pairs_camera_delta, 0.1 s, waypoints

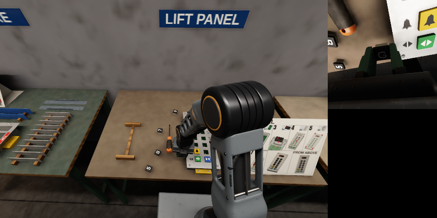R 91 225 732, 0 69 72, 99 9 -8, 29. Base. Camera 758, 0 -70 -72

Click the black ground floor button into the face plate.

position x=+83 y=-52 z=+42 rotation rx=-0.2 ry=-2.5 rz=-2.9 grip=-28 | base forward=+0 left=+0 turn_left=+0.0
